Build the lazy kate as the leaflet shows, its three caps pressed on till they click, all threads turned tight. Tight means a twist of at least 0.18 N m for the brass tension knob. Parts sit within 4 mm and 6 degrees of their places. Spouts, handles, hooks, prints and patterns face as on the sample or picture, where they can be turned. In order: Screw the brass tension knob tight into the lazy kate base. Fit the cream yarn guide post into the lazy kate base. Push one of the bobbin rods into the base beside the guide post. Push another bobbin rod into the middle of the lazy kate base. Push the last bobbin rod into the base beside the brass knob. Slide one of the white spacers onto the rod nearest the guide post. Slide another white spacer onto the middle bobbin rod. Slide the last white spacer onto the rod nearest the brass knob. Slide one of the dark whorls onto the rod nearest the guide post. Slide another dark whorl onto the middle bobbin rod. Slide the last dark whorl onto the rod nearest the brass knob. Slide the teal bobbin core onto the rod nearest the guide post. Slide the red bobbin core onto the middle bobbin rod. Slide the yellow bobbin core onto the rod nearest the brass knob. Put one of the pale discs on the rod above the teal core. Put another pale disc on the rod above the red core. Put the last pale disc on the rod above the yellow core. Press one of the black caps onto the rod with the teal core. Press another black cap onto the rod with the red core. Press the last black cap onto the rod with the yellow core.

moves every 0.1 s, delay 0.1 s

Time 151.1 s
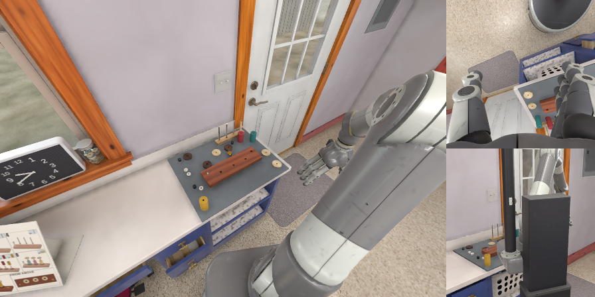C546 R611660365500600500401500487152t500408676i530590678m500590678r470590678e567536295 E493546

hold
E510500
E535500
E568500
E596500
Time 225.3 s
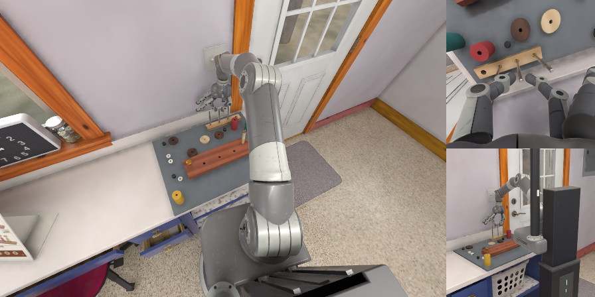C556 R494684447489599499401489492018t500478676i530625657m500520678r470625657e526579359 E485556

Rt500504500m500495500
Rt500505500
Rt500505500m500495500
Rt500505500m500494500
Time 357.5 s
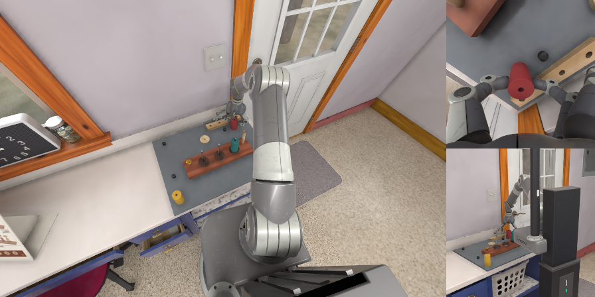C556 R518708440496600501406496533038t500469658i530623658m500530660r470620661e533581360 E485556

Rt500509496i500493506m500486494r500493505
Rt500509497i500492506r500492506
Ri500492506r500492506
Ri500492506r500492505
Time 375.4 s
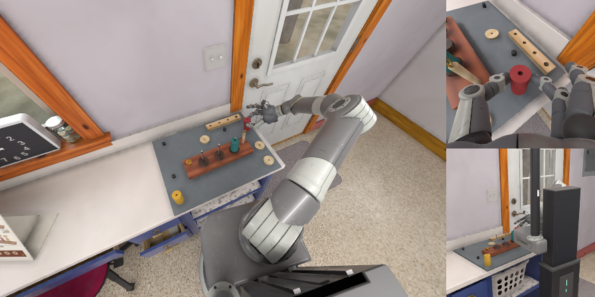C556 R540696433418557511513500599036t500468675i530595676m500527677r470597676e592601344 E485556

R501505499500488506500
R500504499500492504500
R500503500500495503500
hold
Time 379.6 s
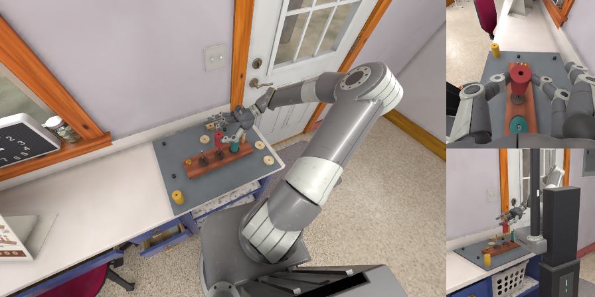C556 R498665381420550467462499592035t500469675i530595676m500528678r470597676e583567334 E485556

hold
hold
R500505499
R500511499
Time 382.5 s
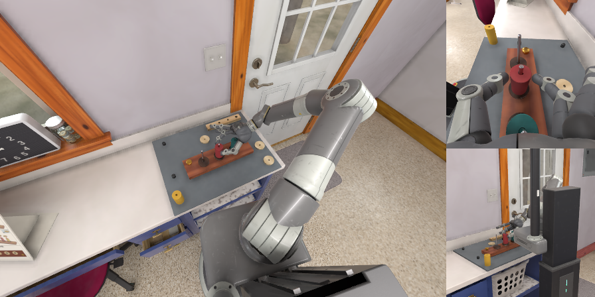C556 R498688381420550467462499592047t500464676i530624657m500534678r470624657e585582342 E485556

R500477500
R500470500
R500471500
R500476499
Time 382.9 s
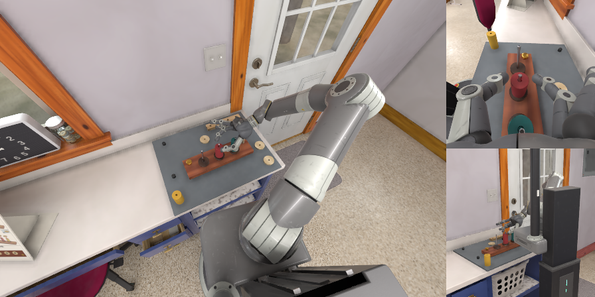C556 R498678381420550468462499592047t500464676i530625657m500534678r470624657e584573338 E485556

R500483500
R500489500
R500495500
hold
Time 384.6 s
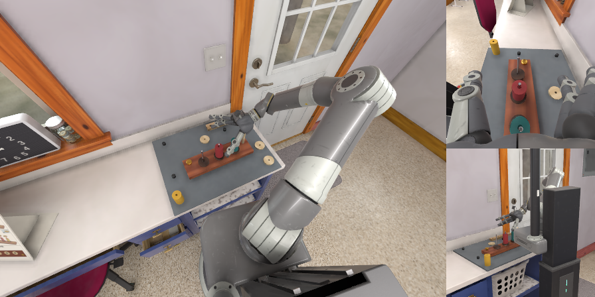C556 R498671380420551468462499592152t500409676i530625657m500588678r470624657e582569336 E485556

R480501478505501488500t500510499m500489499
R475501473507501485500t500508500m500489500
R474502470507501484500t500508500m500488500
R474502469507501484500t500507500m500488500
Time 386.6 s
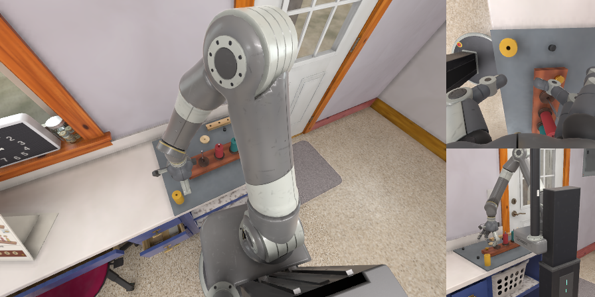C556 R453687329500600503464497593051t500461665i530626656m500535661r470625657e503534310 E485556

R481516479505500488500t500498500i500499501m500501501r500500499
R483517481505500490500t500500497r500500499
R490515488503500494500t500499498i500502498r500501499
R496512494501500498500t500501497
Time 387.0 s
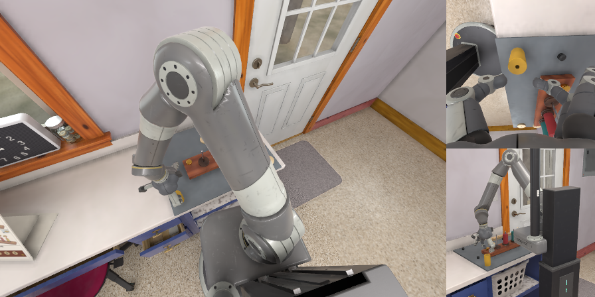C556 R447693322514599509464496593050t500462662i530624658m500535662r470623657e488541309 E485556

R500506499
R500502500500500500500i500502498
hold
hold
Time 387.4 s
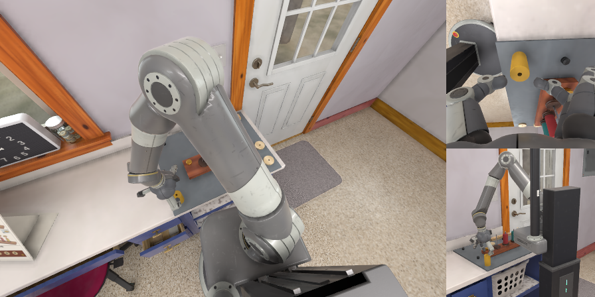C556 R447696321515598510464496593050t500462660i530623659m500535662r470625657e485542309 E485556

hold
R500507500
R499515501
R499521501
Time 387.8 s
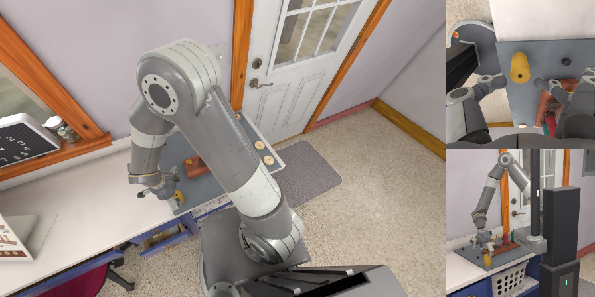C556 R446699321515598510464496593050t500462660i530623659m500535662r470625657e483544310 E485556

R500522500
R501518500
R501512500
hold
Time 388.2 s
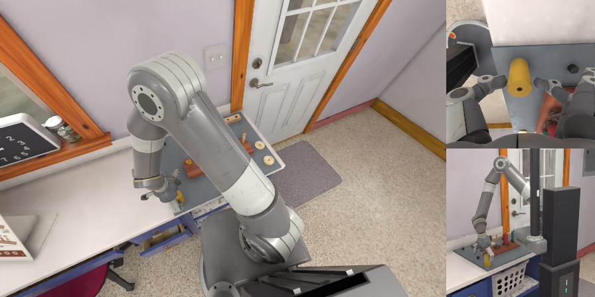C556 R447707321515598510464496593050t500462660i530623659m500535662r470625657e477549312 E485556

R500501500
hold
Rt500504498i500502498m500496498
Rt500505498
Rm500496498
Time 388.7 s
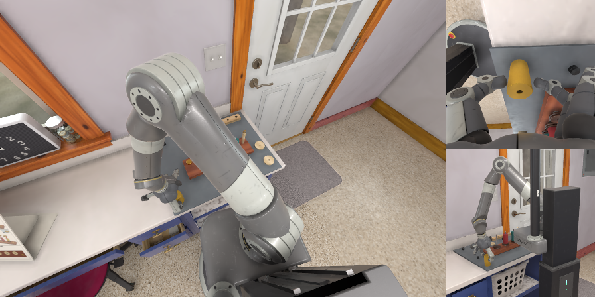C556 R447707321515598510464496593047t500463659i530622659m500534661r470625657e477549312 E485556

Rm500496499
Rm500495500
Rt500503500m500495500
Rm500498499
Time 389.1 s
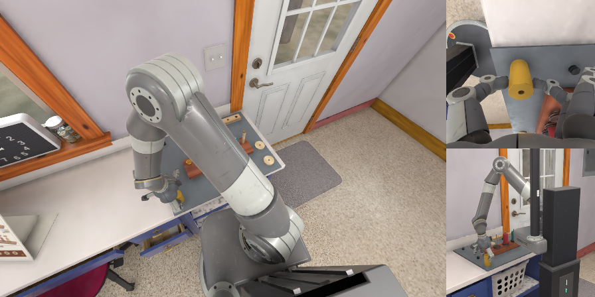C556 R447707321515598510464496593039t500466658i530622660m500529661r470625657e477549312 E485556

Rt500507498i500500499m500494497r500496504
Rt500509497i500496503m500489495r500493506
Rt500510496i500493506m500487494r500493506
Ri500493505m500486494r500492506
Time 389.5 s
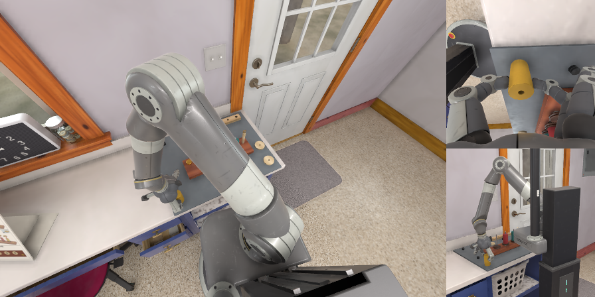C556 R447707321515598510464496593037t500469658i530617664m500529660r470620661e477549312 E485556

Ri500495504r500492506
Ri500496503r500492506
Ri500494504r500492505
Ri500496502r500492505
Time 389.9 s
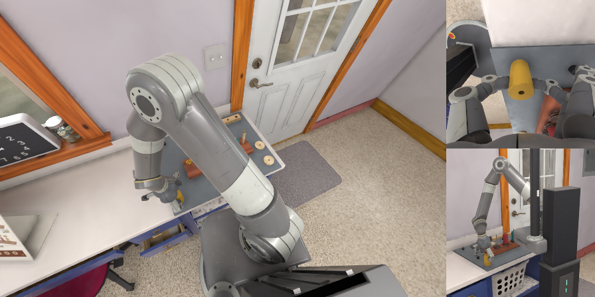C556 R447707321515598510464496593036t500469658i530610669m500529659r470610668e477549312 E485556

R500498500i500498501r500492505
R500490500i500498501r500492505
R502481502i500495503
R508473512
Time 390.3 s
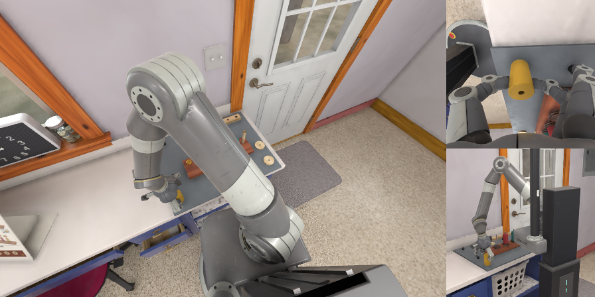C556 R447704321515598510464496593036t500469658i530606671m500529659r470602673e481546311 E485556

R515468523
R519467529
R520468532
R521469533
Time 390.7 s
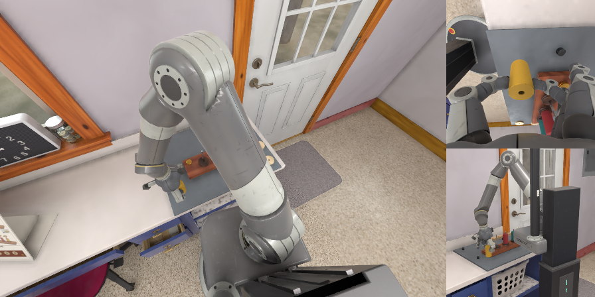C556 R454689333514598510464496593036t500469658i530602674m500529659r470600675e495538310 E485556

R521469533
R521469532
R521469532
R520469533
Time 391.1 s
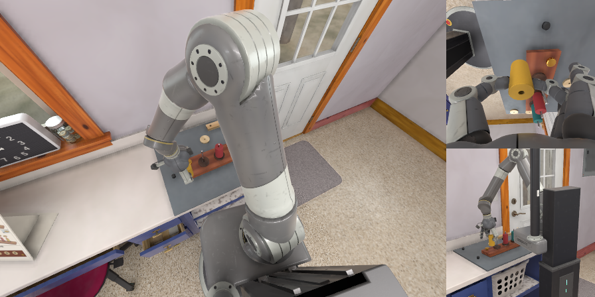C556 R462677346514598510464496593036t500469658i530602674m500529659r470600675e508532307 E485556

R520470534
R522474535
R523479534
R520488532
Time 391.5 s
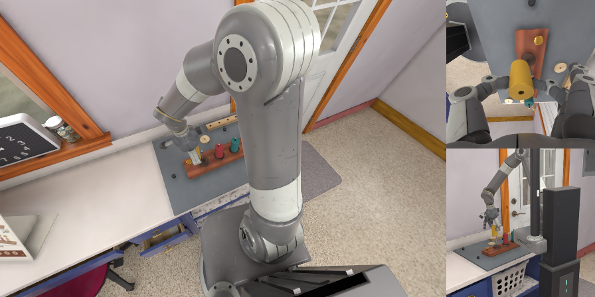C556 R473663363514598509464496593036t500469658i530602674m500529659r470600675e515529304 E485556

R517498527
R511504518
R506506510
R503504503
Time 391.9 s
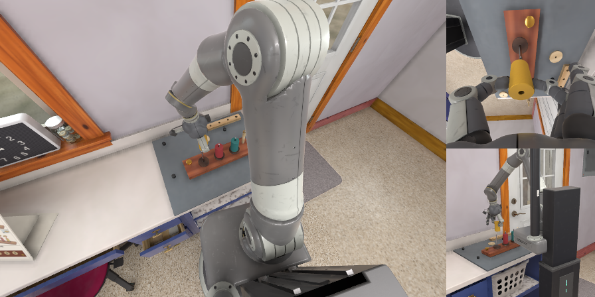C556 R478664371515598509464497593036t500469658i530602674m500529659r470600675e516531308 E485556

R501502500
hold
hold
hold
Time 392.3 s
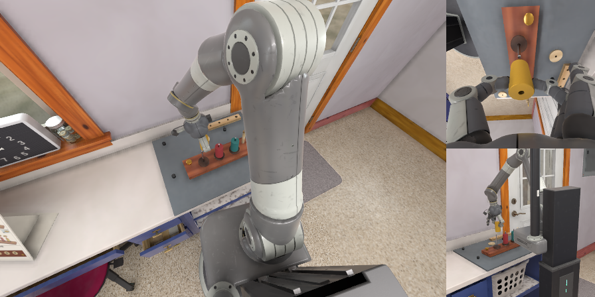C556 R479665372515598510464496593036t500469658i530602674m500529659r470600675e516531309 E485556

R495503497501500500500
R490506495
R490507495501500500500
R492506496
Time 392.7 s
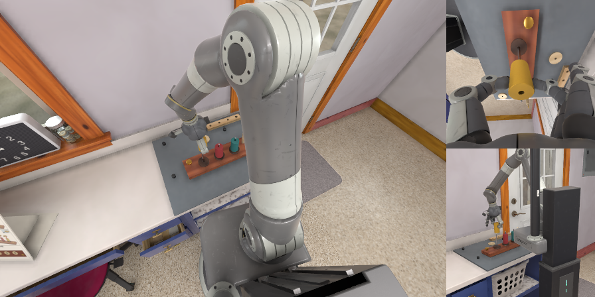C556 R476667370515598511464495593036t500469658i530602674m500529659r470600675e515531309 E485556

R496504498
R499504500
R500504500
R501504499
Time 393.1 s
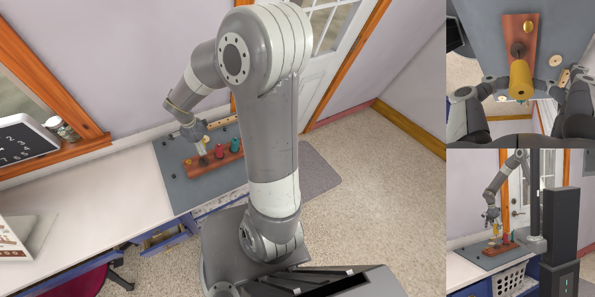C556 R474669369515598511464495593036t500469658i530602674m500529659r470600675e513532310 E485556

R500504500
R500504500e502502505
hold
hold
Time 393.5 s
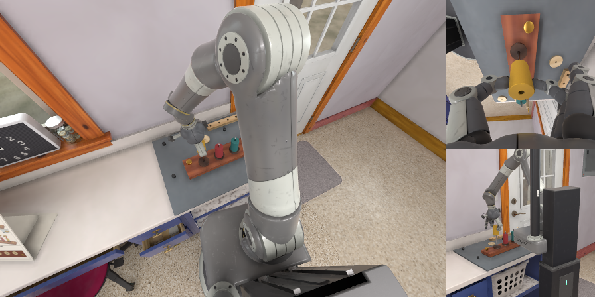C556 R475670369515598511464495593036t500469658i530602674m500529659r470600675e514533312 E485556

hold
hold
R500505500
R500511499
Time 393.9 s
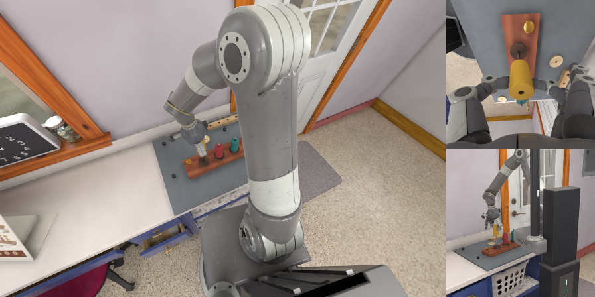C556 R474671369515598511464495593036t500469658i530602674m500529659r470600675e513533312 E485556

R500519499
R500525500
R500529500
R500530500i500499500m500487495
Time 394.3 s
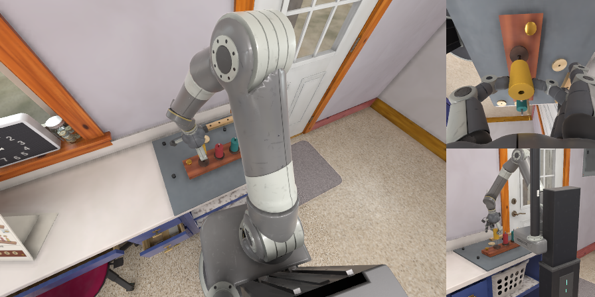C556 R474681369515598511464495593036t500469658i530602674m500529659r470600675e510537319 E485556

R500528499
R500525500
R500518500i500497501
R501512500t500507497m500490497
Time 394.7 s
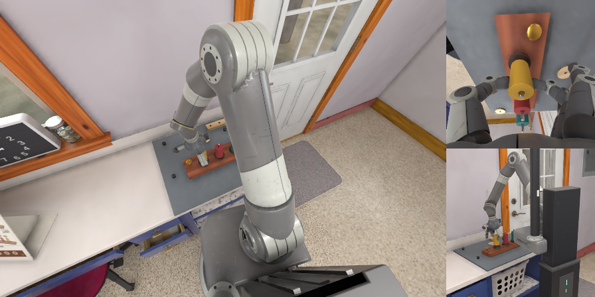C556 R474693369515598511464495593036t500469658i530599674m500529660r470600675e505543325 E485556

Rt500502499i500499500m500496499
R500501499t500499500i500502499m500501500
R500500500t500498500m500502500
Rt500496500m500503500
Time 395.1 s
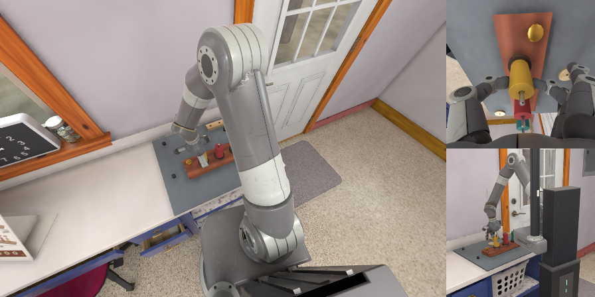C556 R474694369515598511464495593040t500468658i530600674m500531660r470600675e504543325 E485556

R500500500t500496500
Rm500502500
Ri500509495r500509494
Ri500515491r500514491
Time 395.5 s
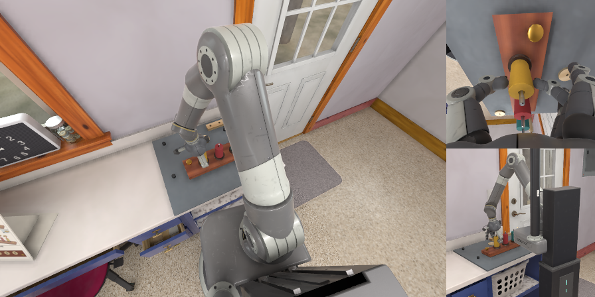C556 R474694369515598511464495593045t500465658i530604672m500534660r470603673e504543325 E485556

Rt500499500i500516490r500515490
Ri500515489r500516489
Ri500511491r500512490
Rr500509493
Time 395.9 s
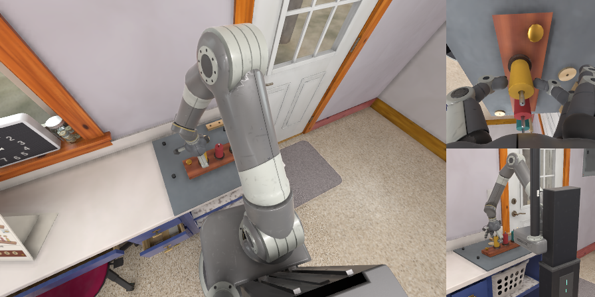C556 R474694369515598511464495593046t500464658i530620661m500534660r470619661e504543325 E485556

Ri500504496r500505496
Ri500502498
R500498500
R500489500
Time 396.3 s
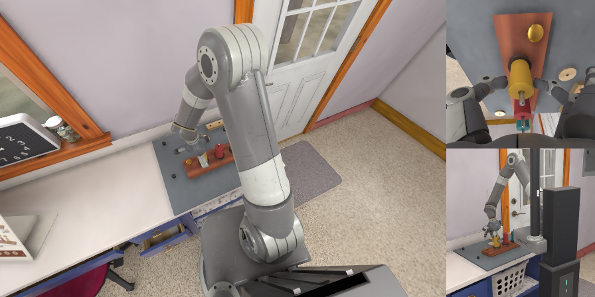C556 R474693369515598511464495593046t500464658i530624657m500534660r470624657e504543325 E485556

R500477500
R500462500
R501451500
R503447501
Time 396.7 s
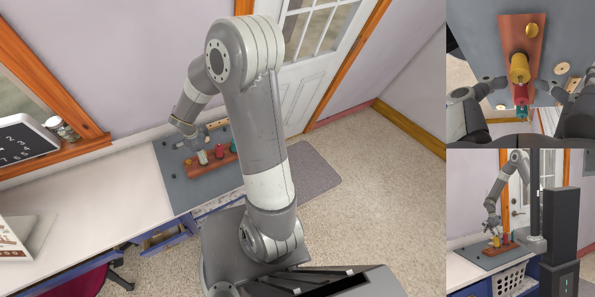C556 R474678369515598512464494593046t500464658i530624657m500534660r470624658e511536316 E485556

R508452503t500498503m500504504
R524472511499500501500t500497504
R542495519498500502500m500503504
R551507522497501503500i500501500
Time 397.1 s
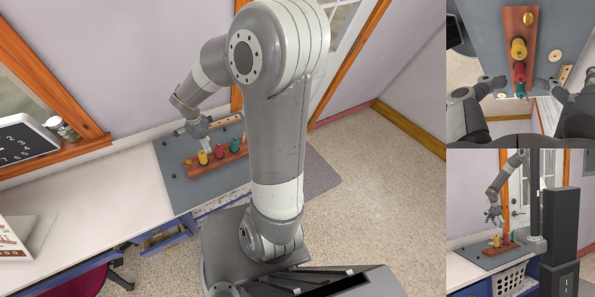C556 R485665374513599511464495593053t500461661i530624657m500538664r470624657e519530309 E485556

R551509522498501503500
R550509521499500503500
R550509521499500502500e523505513
R551509523499500502500
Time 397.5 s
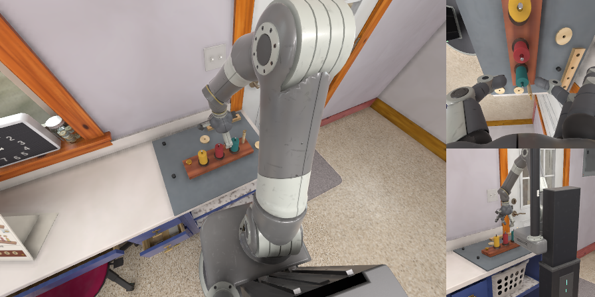C556 R510670384508599507465496593053t500461662i530625657m500538665r470624657e528532313 E485556

R551509522499500503500
R550510521499500503500
R550510521499500502500
R549511521498500502500
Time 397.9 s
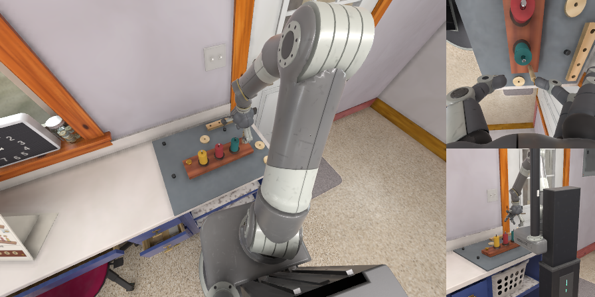C556 R529674393504600505464496593053t500461662i530625657m500538665r470624657e539536320 E485556

R547515520499500502500
R538529516500501502500
R527543512500501502500
R521549510500500501500
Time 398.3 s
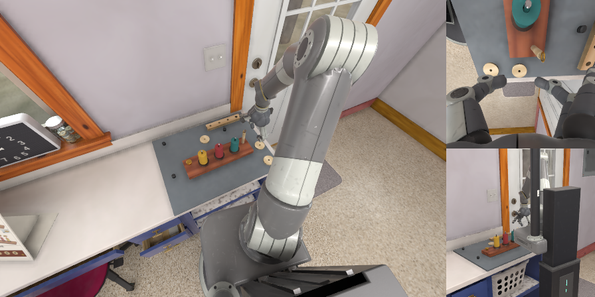C556 R546686400500600503465497594053t500461662i530625657m500537665r470624657e550545331 E485556

R520549508
R518543507500500500500
R514536506500500501500
R510525505
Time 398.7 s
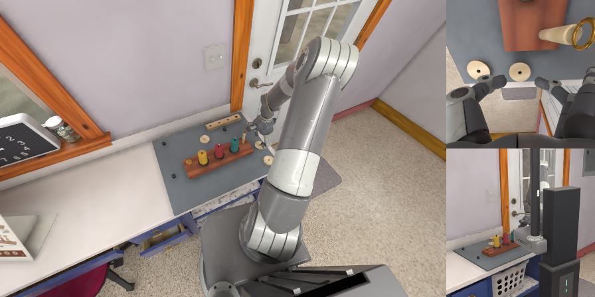C556 R555707404499600502465498594053t500461662i530625657m500537665r470624658e556558342 E485556

R506516502
R502507501
hold
hold
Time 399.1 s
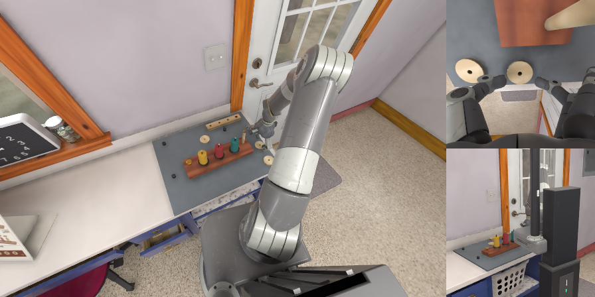C556 R556710404499600503465497594053t500461662i530625657m500537665r470624658e557561344 E485556

hold
hold
R499507500
R499514501
R500516501
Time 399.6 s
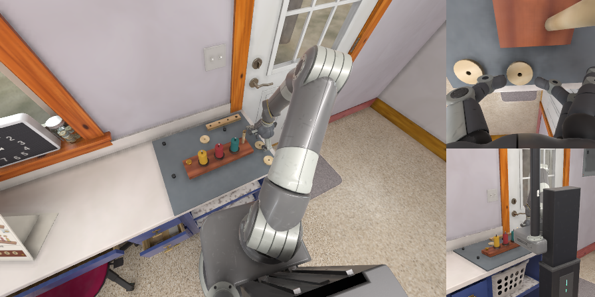C556 R555714405499600503465497594053t500461662i530625657m500537665r470624658e557563346 E485556

R500512500
R500506499
Rt500505497m500495495
Rt500505498
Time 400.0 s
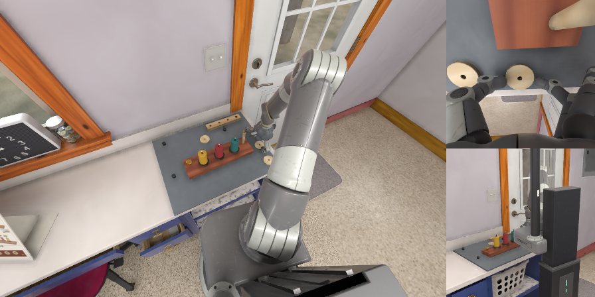C556 R556716405499600502465498594048t500464659i530625657m500535663r470624658e557565347 E485556

hold
Rt500502500m500497499
Rm500495500
hold
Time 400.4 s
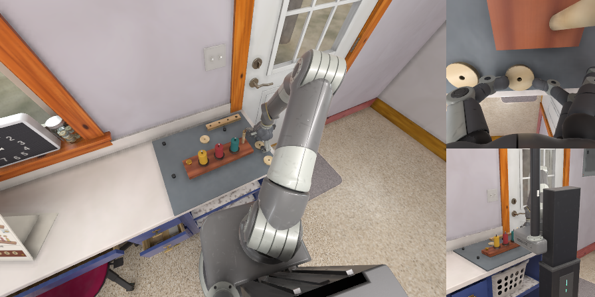C556 R555716405499600502465497594041t500467657i530625657m500531660r470624658e557565347 E485556

Rt500496502m500495500
Rm500495500
Rm500495500
Rm500495500
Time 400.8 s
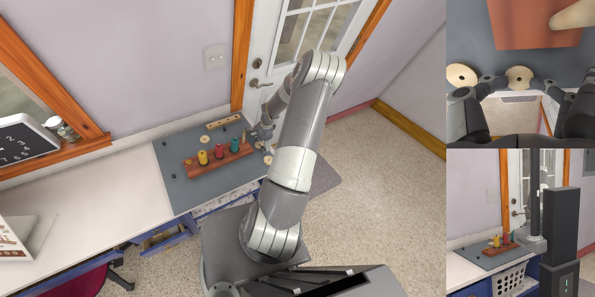C556 R555716405499600503465497594036t500465658i530625657m500524660r470624658e557565347 E485556

Rm500495500
Rm500495500
Rm500495500
Rm500495500
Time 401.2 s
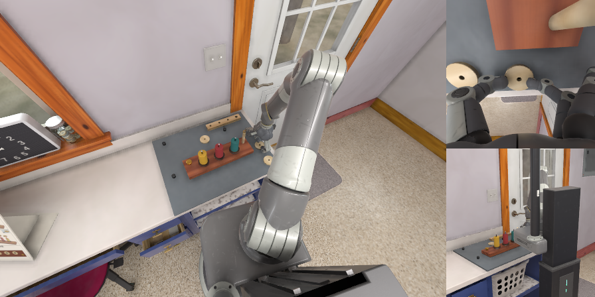C556 R555716405499600503465497594031t500465658i530625657m500519660r470624658e557565347 E485556

Rm500495500
Rm500495500
Rm500495500
Rm500495500
